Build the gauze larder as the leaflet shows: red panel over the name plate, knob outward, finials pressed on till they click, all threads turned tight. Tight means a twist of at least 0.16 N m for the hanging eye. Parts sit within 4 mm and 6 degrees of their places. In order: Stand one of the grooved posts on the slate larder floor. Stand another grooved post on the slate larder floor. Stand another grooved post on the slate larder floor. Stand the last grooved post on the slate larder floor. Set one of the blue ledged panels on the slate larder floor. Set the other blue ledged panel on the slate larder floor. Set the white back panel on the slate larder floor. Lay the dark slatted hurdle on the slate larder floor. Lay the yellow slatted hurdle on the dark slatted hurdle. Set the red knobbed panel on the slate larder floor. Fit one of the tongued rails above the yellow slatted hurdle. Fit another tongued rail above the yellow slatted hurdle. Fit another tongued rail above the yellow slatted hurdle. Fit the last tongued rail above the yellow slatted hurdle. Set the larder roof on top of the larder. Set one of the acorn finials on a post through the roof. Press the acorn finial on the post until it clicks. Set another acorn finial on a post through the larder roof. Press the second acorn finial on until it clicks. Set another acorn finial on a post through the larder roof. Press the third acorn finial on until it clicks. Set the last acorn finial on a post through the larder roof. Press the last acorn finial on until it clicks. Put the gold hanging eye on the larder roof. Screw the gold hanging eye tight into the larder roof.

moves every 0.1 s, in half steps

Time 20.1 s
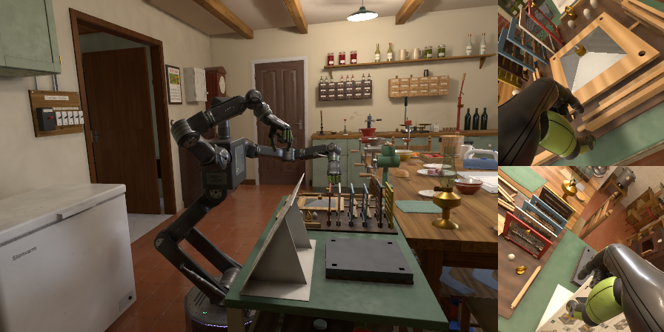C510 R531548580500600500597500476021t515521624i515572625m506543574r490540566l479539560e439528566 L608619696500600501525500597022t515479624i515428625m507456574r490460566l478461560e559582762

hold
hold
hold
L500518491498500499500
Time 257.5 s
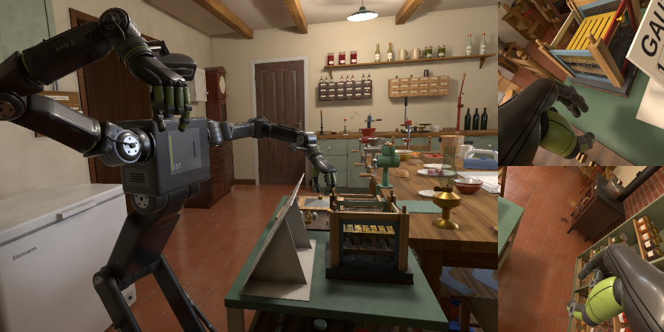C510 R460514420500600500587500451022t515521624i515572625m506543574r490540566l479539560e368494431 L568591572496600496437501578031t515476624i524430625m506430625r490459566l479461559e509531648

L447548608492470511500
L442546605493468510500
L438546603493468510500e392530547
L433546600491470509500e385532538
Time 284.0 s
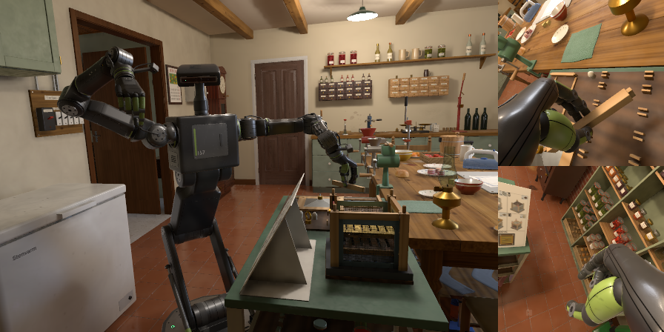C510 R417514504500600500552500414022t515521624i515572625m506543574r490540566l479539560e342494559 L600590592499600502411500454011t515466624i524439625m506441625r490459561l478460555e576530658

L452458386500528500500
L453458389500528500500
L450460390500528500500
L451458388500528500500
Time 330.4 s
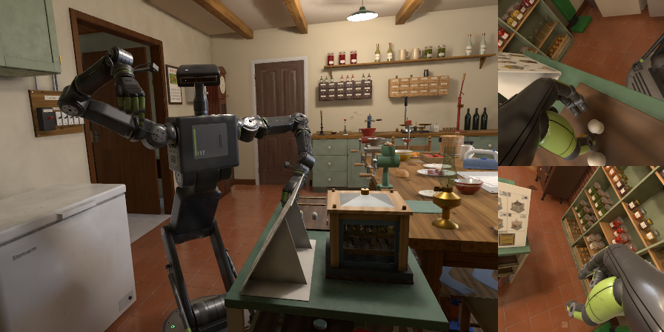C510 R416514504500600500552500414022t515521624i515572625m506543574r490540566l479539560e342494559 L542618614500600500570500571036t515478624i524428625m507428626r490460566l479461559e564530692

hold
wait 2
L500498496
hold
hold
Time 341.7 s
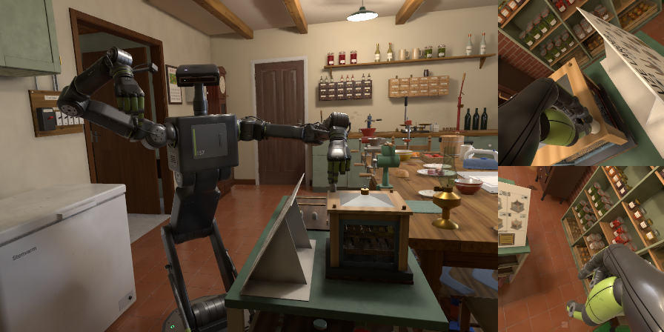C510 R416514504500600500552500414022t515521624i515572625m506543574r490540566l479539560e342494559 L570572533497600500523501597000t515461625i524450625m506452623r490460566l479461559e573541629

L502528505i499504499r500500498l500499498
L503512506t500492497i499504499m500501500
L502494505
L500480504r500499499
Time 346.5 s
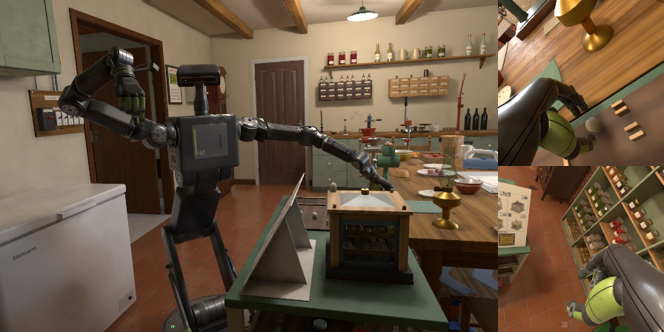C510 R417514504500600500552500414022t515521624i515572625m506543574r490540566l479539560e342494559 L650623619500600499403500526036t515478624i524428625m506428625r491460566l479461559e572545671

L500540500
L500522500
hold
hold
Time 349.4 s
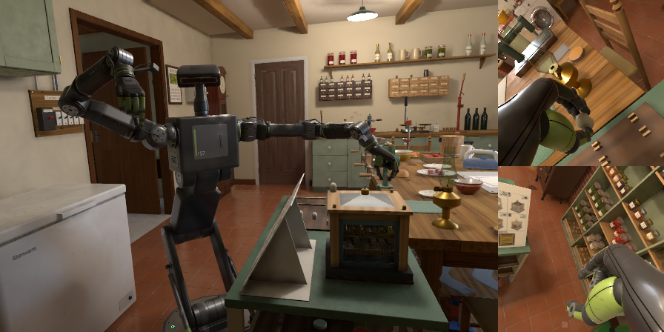C510 R417514504500600500552500414022t515521624i515572625m506543574r490540566l479539560e342494560 L638584588500600500408501539015t515467624i524437625m507438625r490458556l478458551e575538662

L469408429500510500500
L473416436499508502500
L478434452499506502500
L484452467500506500500
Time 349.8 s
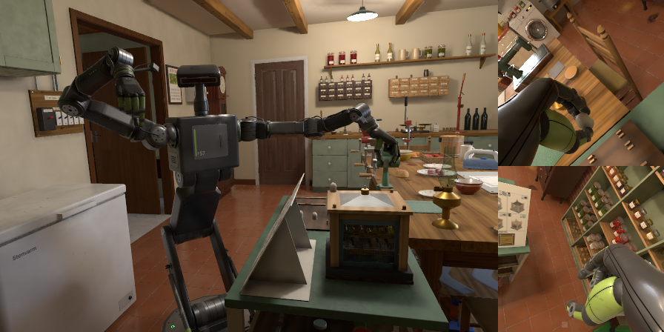C510 R417514504500600500552500414022t515521624i515572625m506543574r490540566l479539560e342494560 L632565573500600499410500545015t515467624i524437625m507438625r489457556l478458551e576534651

L491476484
hold
L499498502
hold
hold
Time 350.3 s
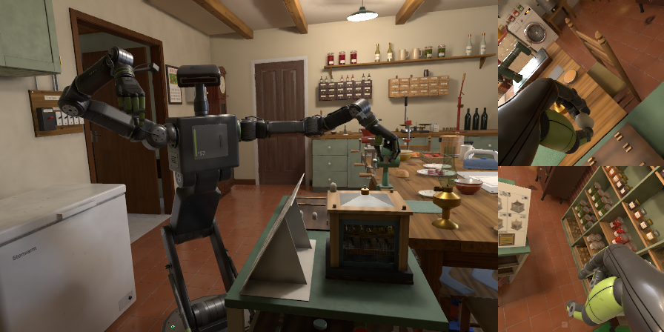C510 R417514504500600500552500414022t515521624i515572625m506543574r490540566l479539560e342494560 L631561570500600500411500546015t515467624i524437625m507438625r489457556l478458551e576533649

hold
hold
L498498504
hold
L499498502
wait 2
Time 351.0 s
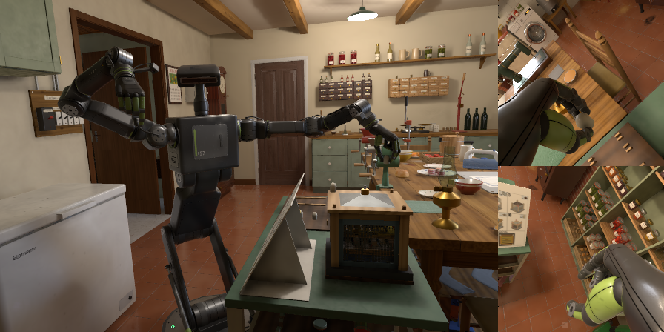C510 R417514504500600500552500414022t515521624i515572625m506543574r490540566l479539560e342494560 L631561570500600500411500546015t515467624i524437625m507438625r489457556l478458551e576533649

B501498501
B506493503
B512486507
B518478510
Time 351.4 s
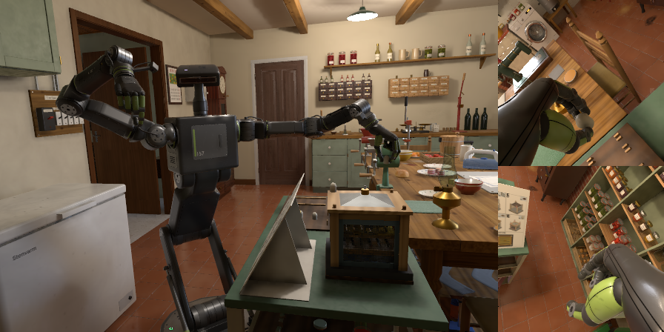C510 R417513500500600499553499415022t515521624i515572625m506543574r490540566l479539560e341494555 L630561569500600499411500545015t515467624i524437625m507438625r489457556l478458551e575533646

B524470513
B529463516
B534458519
B538454521
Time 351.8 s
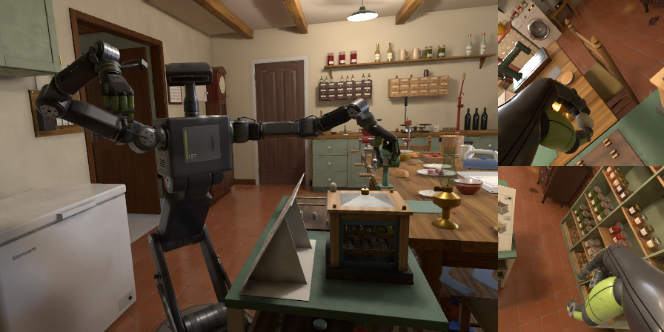C510 R416514478500600500557499418022t515521624i515572625m506543574r490540566l479539560e338495532 L626561558500600499409500541015t515467624i524437625m507438625r489457556l478458551e567533634

B541450523
B543448524
B544447525
B545447525
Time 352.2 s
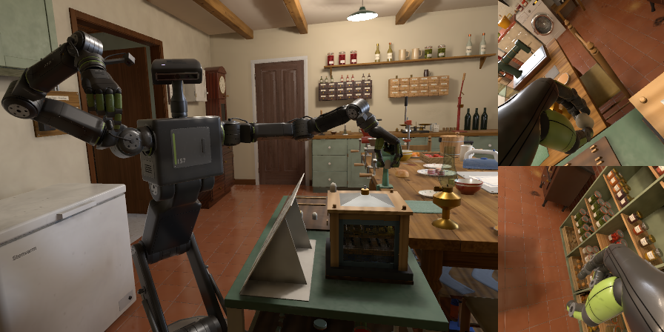C510 R418514449500600500563500422022t515521624i515572625m506543574r490540566l479539560e336494498 L621561544500600500406500534015t515467624i524437625m507438625r489457556l478458551e558533616

B544447524
B542449523
B539452522
B535457520
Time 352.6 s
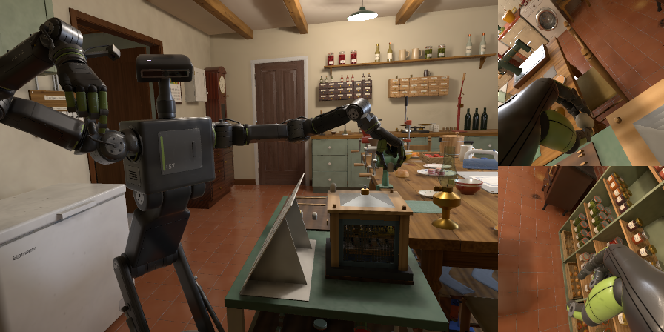C510 R421514420500600500568500427022t515521624i515572625m506543574r490540566l479539560e337494464 L618561529500600500404500527015t515467624i524437625m507438625r489457556l478458551e549533597

B531462518
B526468514
B521474511
B515482508
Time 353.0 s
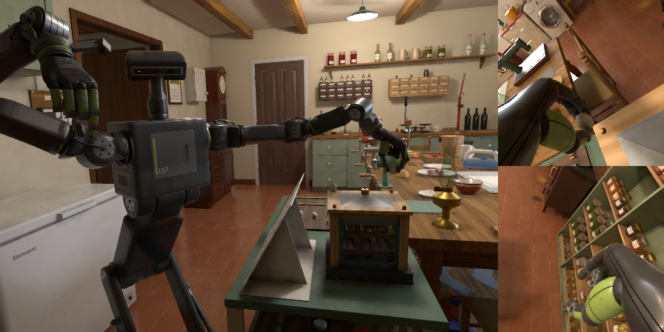C510 R424514405500600500571500429022t515521624i515572625m506543574r490540566l479539560e338494442 L616561521500600500403500524015t515467624i524437625m507438625r489457556l478458551e544533585

B509489505
hold
hold
hold
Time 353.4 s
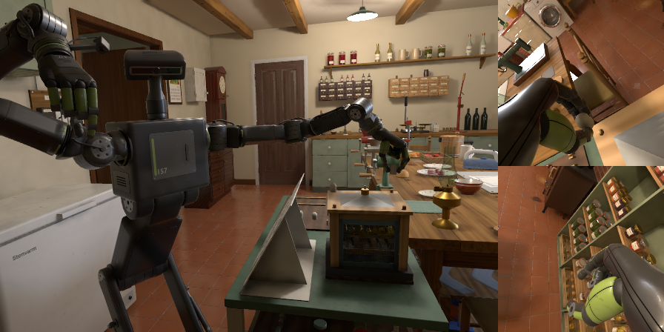C510 R425514403500600500571500430022t515521624i515572625m506543574r490540566l479539560e338494438 L616561520500600500403500523015t515467624i524437625m507438625r489457556l478458551e544533582

hold
hold
hold
Li499505498m499504499
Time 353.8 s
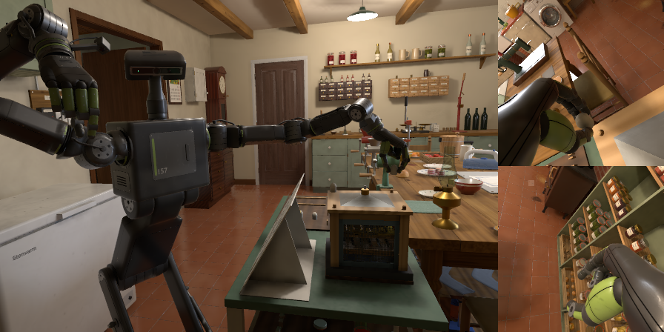C510 R425514402500600500571500430022t515521624i515572625m506543574r490540566l479539560e339494438 L616562519500600500403500523015t515467624i524437625m507438625r489457556l478458551e544533582

hold
hold
hold
L499520506
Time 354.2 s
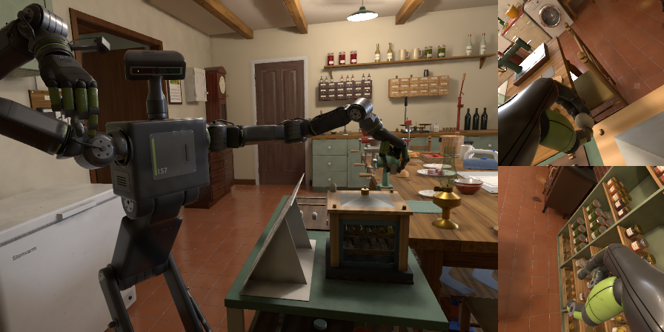C510 R425514403500600500571500430022t515521624i515572625m506543574r490540566l479539560e339494438 L616561520500600500403500523015t515467624i524437625m506439625r489457556l478458551e544533582

L499542511
L499548515
L498538512
L498520508500498500500
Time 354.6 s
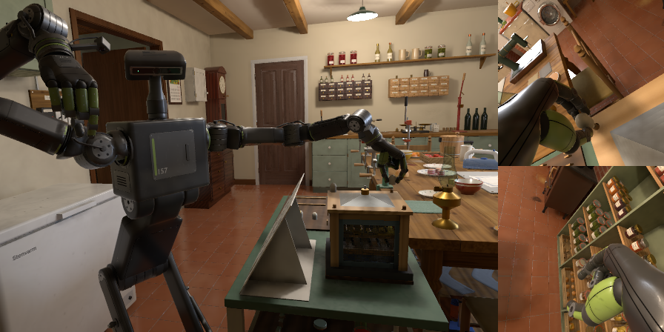C510 R425514403500600500571500430022t515521624i515572625m506543574r490540566l479539560e339494438 L616571522500600500403500523015t515467624i524437625m506439625r489457556l478458551e543536585

L498506504
hold
hold
L497502501495500502500
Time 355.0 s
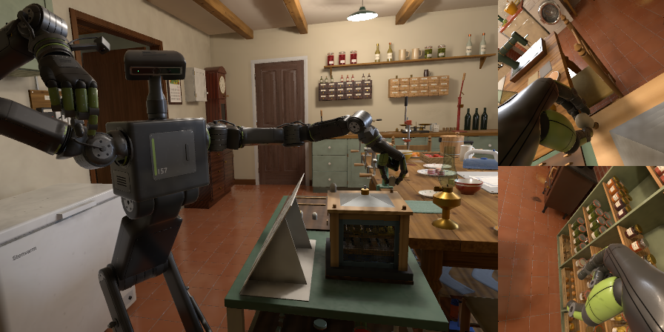C510 R425514402500600500571500430022t515521624i515572625m506543574r490540566l479539560e339494438 L616572522500600499402500522015t515467624i524437625m506439625r489457556l478458551e543537585

L499508502490500502500
L498510504487500502500
L497510501490500502500
L497510501
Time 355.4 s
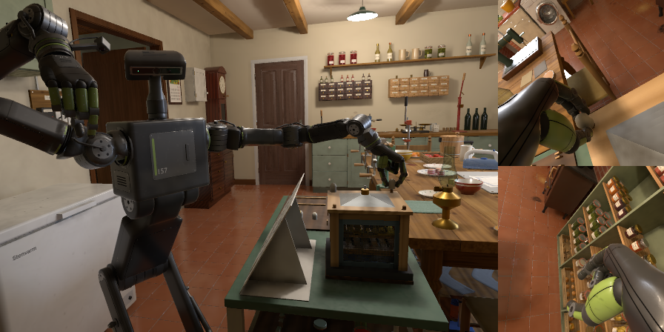C510 R425514403500600500571500430022t515521624i515572625m506543574r490540566l479539560e339494438 L616574522498600492402500522015t515467624i524437625m506439625r489457556l478458551e542538588

L497510501497500501500
L497512501
L499512502
hold
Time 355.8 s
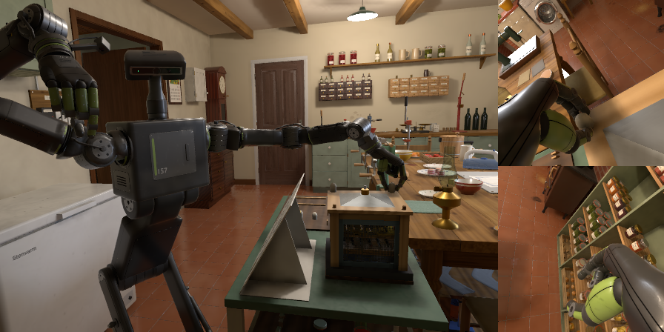C510 R425514402500600500571500430022t515521624i515572625m506543574r490540566l479539560e339494438 L616577522498600491402500522014t515467624i524437625m506439625r489457556l478458551e542539588

hold
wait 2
Lt500493498i499504499m500503499
Lt500498500i500501500m500501500
Lt500501500i500499500m500499500
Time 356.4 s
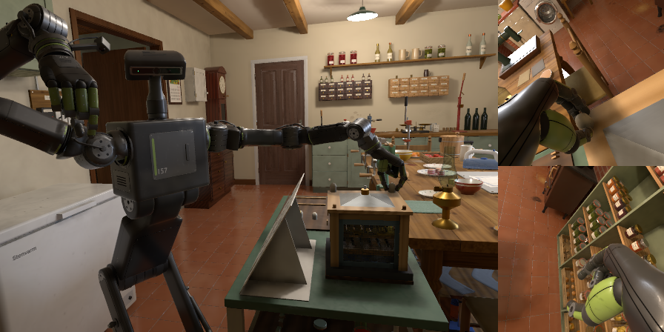C510 R425514403500600500571500430022t515521624i515572625m506543574r490540566l479539560e339494438 L616577522498600491402500522015t515468624i524437625m506438625r489457556l478458551e542539588

Lt500503500i500497500m500497500
L497498501t500505500i500495500m500495500
Lt500507500i500493500m500492500r500500503l501502503
Li500497500m500494500r500501504l500501503
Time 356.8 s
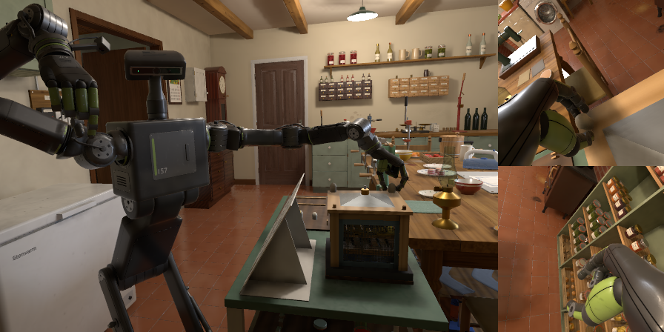C510 R425514402500600500571500430022t515521624i515572625m506543574r490540566l479539560e339494438 L616577522498600491402500522028t515474624i524431625m506432625r489458557l478459553e542539588

Lm500497500r501502507l501502505
Lr500500504l500501503
Lr500499504
Li500499500r500500502l500500502
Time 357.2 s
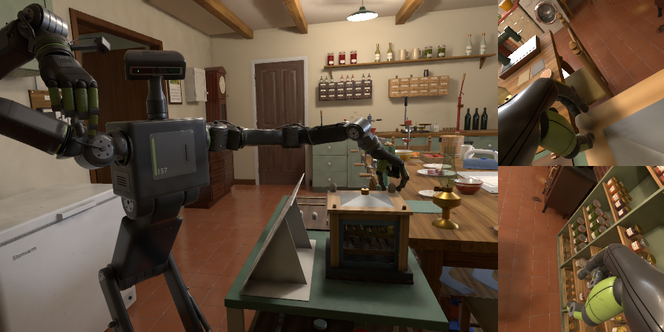C510 R425514403500600500571500430022t515521624i515572625m506543574r490540566l479539560e339494438 L616577522498600491402500522031t515476624i524431625m506430625r490458563l478460556e542539588

Lr500500502
L497494501
L498480499r500501501l501500502
L498462499r500501501
L498456499
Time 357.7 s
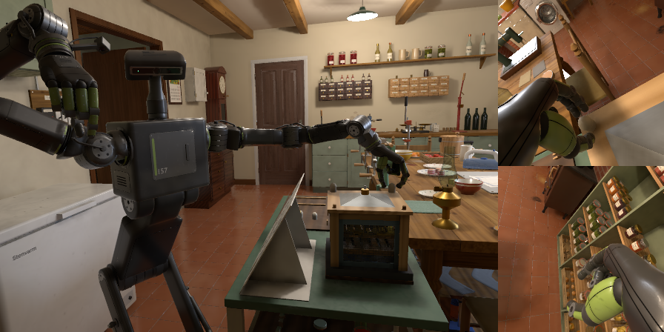C510 R425514403500600500571500430022t515521624i515572625m506543574r490540566l479539560e339494438 L616575522498600491402500522031t515476624i524430625m506430625r490459565l478461559e542538588

L498462499r500501501
L498476499
L497490501
hold
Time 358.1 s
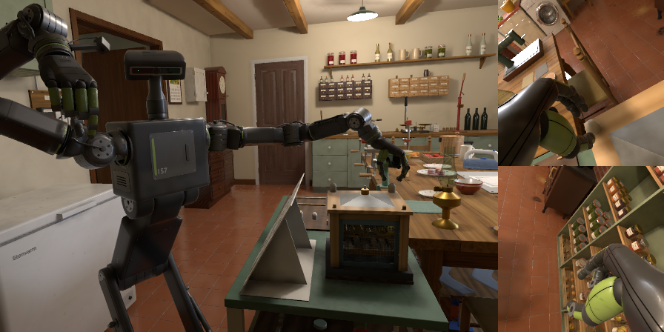C510 R425514402500600500571500430022t515521624i515572625m506543574r490540566l479539560e339494438 L616569522498600491402500522031t515476624i524430625m506430625r490460566l479461560e542537587

hold
L497500501t500495500i500504500m500505500
hold
Li500504500m500505500
Lt500496500i500504500m500505500
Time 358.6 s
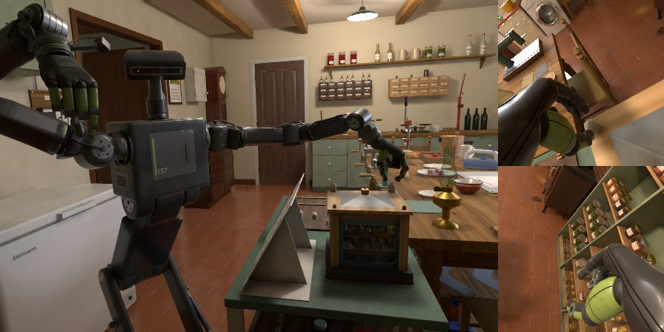C510 R425514403500600500571500430022t515521624i515572625m506543574r490540566l479539560e339494438 L616569522498600491402500522023t515472624i524434625m506435625r490460566l479461560e542537587

Lt500496500i500504500m500505500
Li500504500m500505500
Lt500496500i500504500m500505500
Lt500496500i500504500m500505500
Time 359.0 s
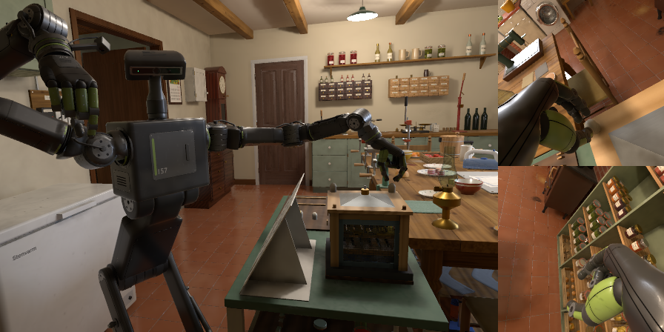C510 R425514403500600500571500430022t515521624i515572625m506543574r490540566l479539560e339494438 L616569522498600491402500522013t515468624i524438625m506441625r490460566l479461560e542537587

Lt500496500i500504500m500505500
L500500500t500496500i500504500m500505500
L500506500t500496500i500504500m500505500
L497514501t500496500i500504500
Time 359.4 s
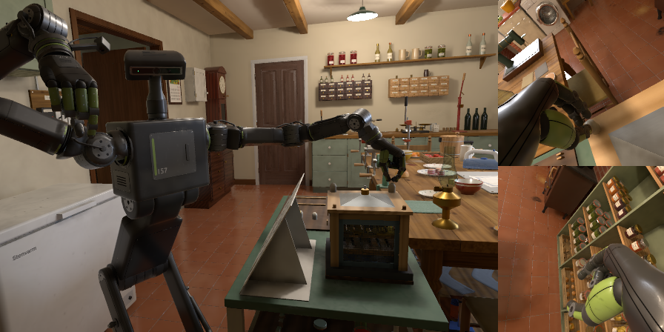C510 R425514403500600500571500430022t515521624i515572625m506543574r490540566l479539560e339494438 L616570522498600491402500522002t515463624i524443625m506447626r490460566l479461560e542537587

L497518501t500496500i499505500
L497520501t500496500i499505500
L497526501t500493498i499503499m500502500
L497532501t502479492i498508496m500507497r500500498l500500498
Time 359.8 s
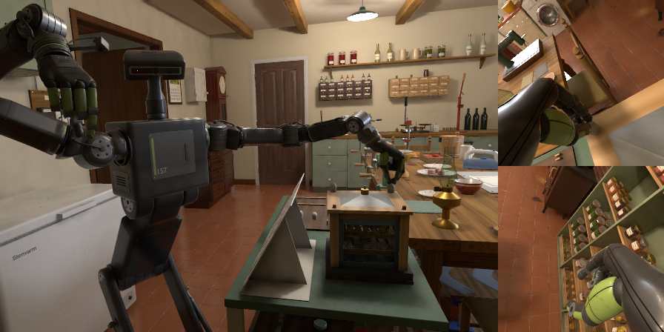C510 R424514403500600500571500430022t515521624i515572625m506543574r490540566l479539560e339494438 L616571522499600490402501522000t515460625i523449625m506451624r490460566l479461560e542538587

L497532501t504468484i497513493m499513493r500500497
L497530501t503474488i498510496m499512495r500500497l501500497
L499512502t502482492i498507497m499507497r500500497
L502496501t501489496i497504499m500503499r500500497l501500498
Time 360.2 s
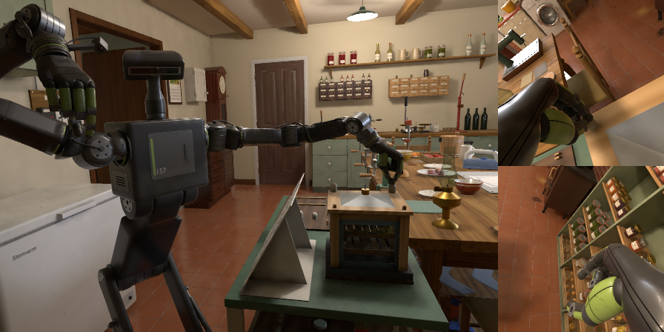C510 R424514403501600500571499430022t515521624i515572625m506543574r490540566l479539560e339494438 L615572522498600491402500522000t516454623i525449625m505455623r490460563l479461557e542538588

L503480499t500496498i498502499m500500501r500499498l500499498
L502468501t499497499m500499501e501484498
L497474501t499496498m500499500r500499500l500500501
Lt500494498i499504499
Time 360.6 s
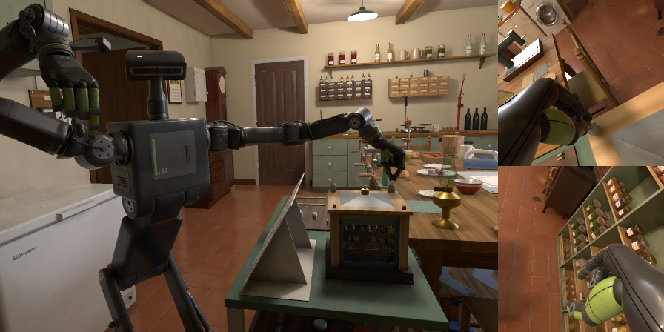C510 R425514402500600500571500430022t515521624i515572625m506543574r490540566l479539560e339494438 L617568522498600491402500522000t516456623i524448625m506454623r490460561l479460555e542536587

Lt500492497m500500499l500500501
Lt500491497i499505498m500501499
L498498504
L488490518501498498500t499499499i499499499m501495501r500500501
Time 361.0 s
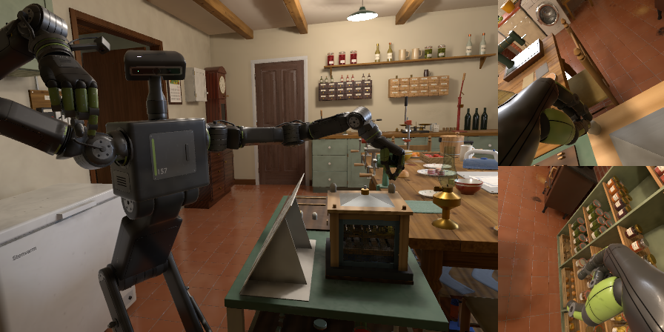C510 R425514402500600500571500430022t515521624i515572625m506543574r490540566l479539560e339494438 L616568522498600491402500522000t517455623i524448625m506454623r490459561l478460556e542536587

L477486540501494498500t499513501i500488501m501487502r500500502l501501502
L461502570503490499500t499521501i501484501m500476503l501501503
L448526594502486501500t498522501i500484500m501480502r500500502
L440538609502482501500m500487500r500500502l500500502
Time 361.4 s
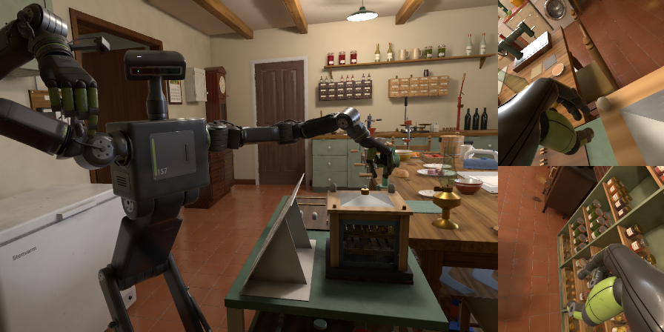C510 R425514402500600500571500430022t515521624i515572625m506543574r490540566l479539560e339494438 L610568532499600493401500517019t516469624i525435626m506436625r490459563l479461558e536535601

L439540610502482501500i499495500m500495500r500500502
L438542608504482500500
L438542608504482500500i500499500
L438540608504482502500
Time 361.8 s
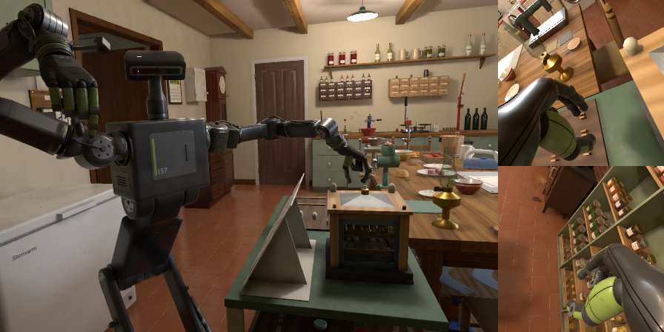C510 R425514403500600500571500430022t515521624i515572625m506543574r490540566l479539560e339494438 L596579559501600495400501502036t515478624i524428626m506428625r490459565l479461560e521530621

L438540608504482502500e418464565
L438540608504484502500e419468554
L440540609502484501500e419472545
L440542609504482502500
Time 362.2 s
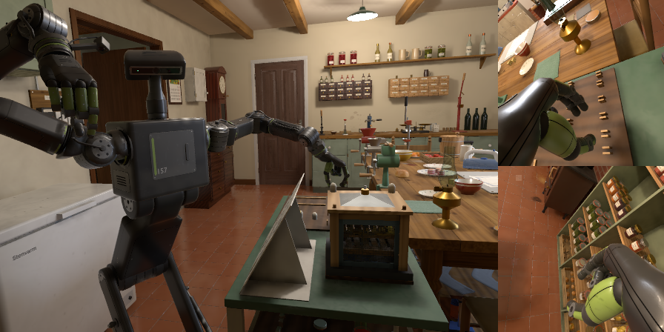C510 R425514403500600500571500430022t515521624i515572625m506543574r490540566l479539560e339494438 L583588582501600497401500489036t515479624i524428625m506428625r490459565l479461560e504523633

L442544605504482502500
L445556600504484502500
L450570589502486501500
L463586566502488501500
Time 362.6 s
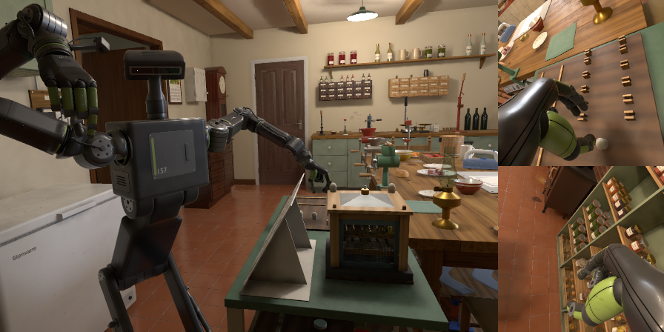C510 R424514403500600500571500430022t515521624i515572625m506543574r490540566l479539560e339494438 L572600604500600499403500477036t515479624i524428625m506428625r490459565l479461560e490518638

L476592541503492499500e503530504
L491582518
L497560505
L500530500
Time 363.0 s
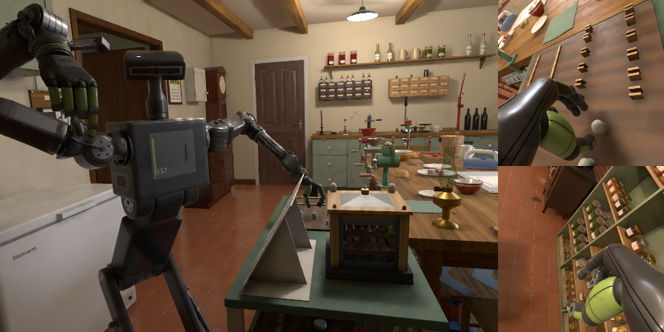C510 R425514403500600500571500430022t515521624i515572625m506543574r490540566l479539560e339494438 L569618610501600500404501473036t515479624i524428625m506428625r490459565l479461560e493524638

hold
hold
hold
hold
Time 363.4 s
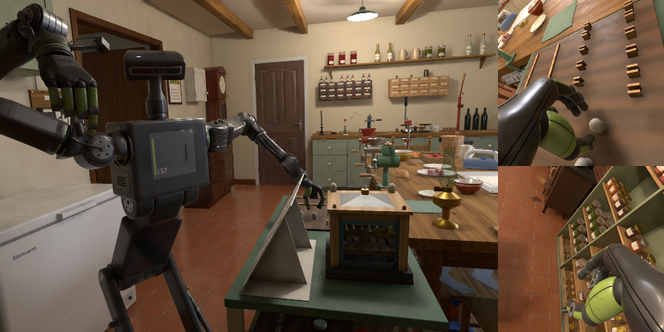C510 R425514403500600500571500430022t515521624i515572625m506543574r490540566l479539560e339494438 L568619610501600500404501473036t515479624i524428625m506428625r490459565l479461560e493525638

hold
hold
L502500496
hold
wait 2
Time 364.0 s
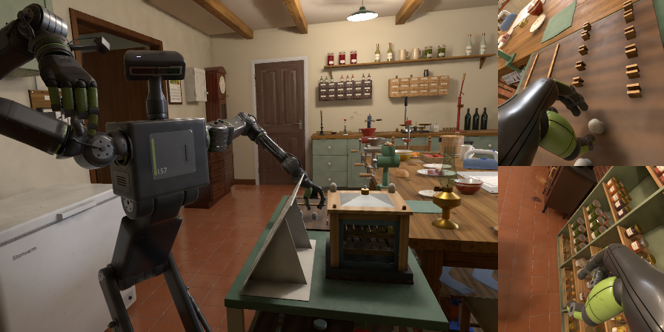C510 R425514403500600500571500430022t515521624i515572625m506543574r490540566l479539560e339494438 L569619610501600500404501473036t515479624i524428625m506428625r490459565l479461560e494525638

L503518499
L503538499
L503546499
L503540499
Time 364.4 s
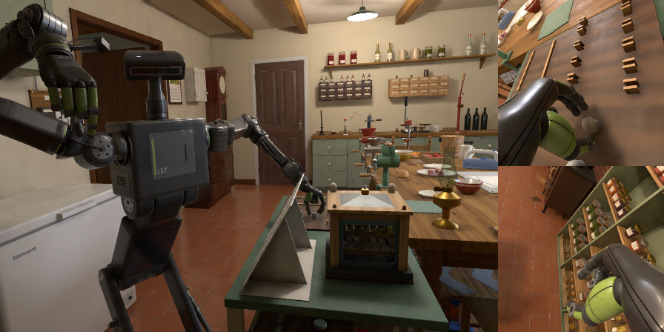C510 R425514403500600500571500430022t515521624i515572625m506543574r490540566l479539560e339494438 L569626610501600500404501473036t515479624i524428625m506428625r490459565l479461560e497528637

L501522498
hold
hold
hold
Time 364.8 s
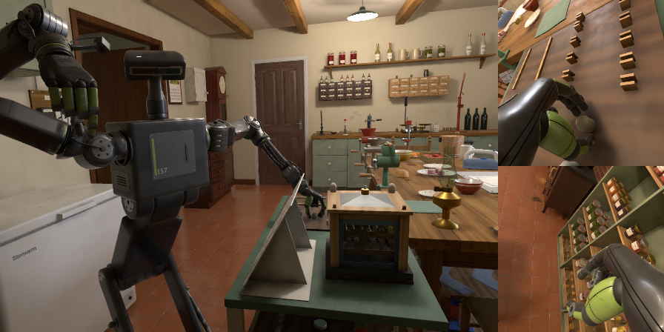C510 R425514403500600500571500430022t515521624i515572625m506543574r490540566l479539560e339494438 L569629610501600500404501473036t515479624i524428625m506428625r490459565l479461560e499529636

hold
Lt500489500i500512500m500512500
hold
Lt500490501i500508500m500506500
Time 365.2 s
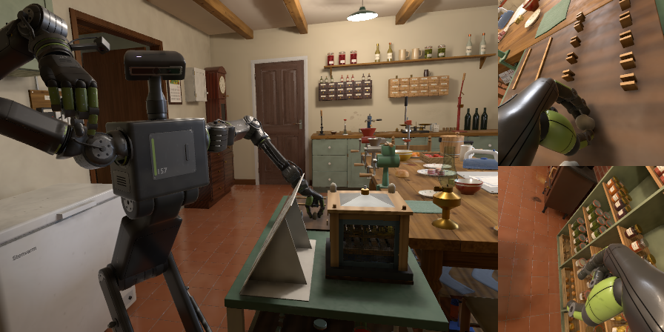C510 R425514403500600500571500430022t515521624i515572625m506543574r490540566l479539560e339494438 L569628610501600500404501473018t515470624i524437626m506438626r490459565l479461560e498529636

Lt500497501i500504500m500503500
Lt500498499i499502499m500503499
Lt501495497i499504498m500505497r500500498l500500498
Lt501491496i499505498m500505497r500500497
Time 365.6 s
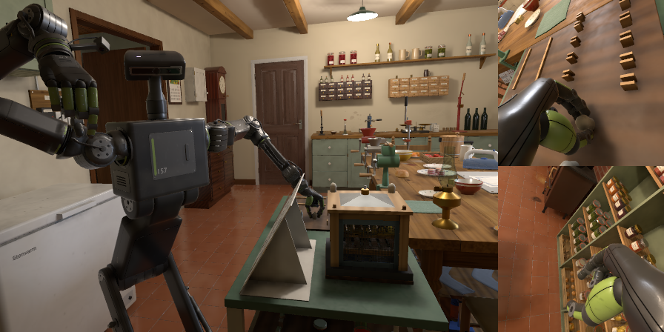C510 R425514403500600500571500430022t515521624i515572625m506543574r490540566l479539560e339494438 L569628610501600500404501473016t515470624i523439625m507439625r490459564l479461559e498529636

Ll501500497
Lt501490497r500500497
Lr500500497l501499498
Lt501491498i499505499m499504499l500500498
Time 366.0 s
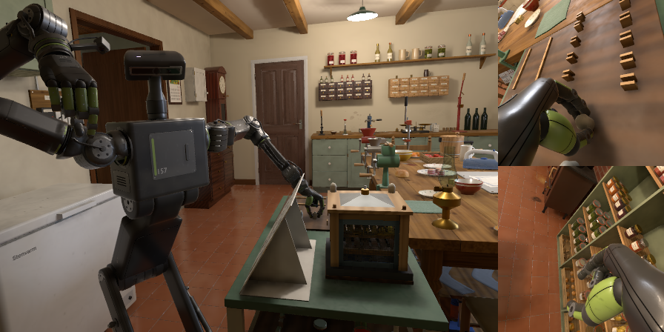C510 R425514403500600500571500430022t515521624i515572625m506543574r490540566l479539560e339494438 L569628610501600500404501473015t515469623i524439625m507439625r490459561l479460556e498529636

Lr500500497l500500498
Le513484493
Lr499499497l500499498e525474486
Le526472485
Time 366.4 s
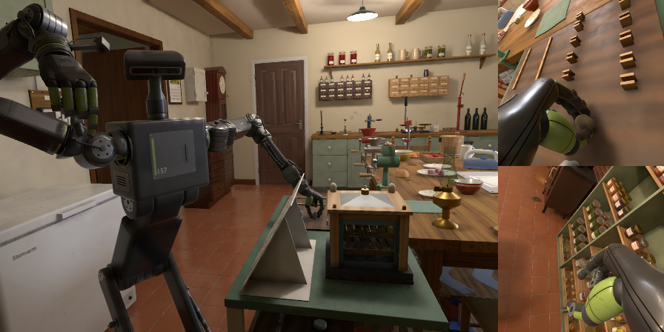C510 R425514403500600500571500430022t515521624i515572625m506543574r490540566l479539560e339494438 L569629610500600500404501474015t515469624i524439625m506439625r490459558l479460554e501526635

Le524478485
L501498498r500499499l500499498e525480484
Le522478484
Le519480485
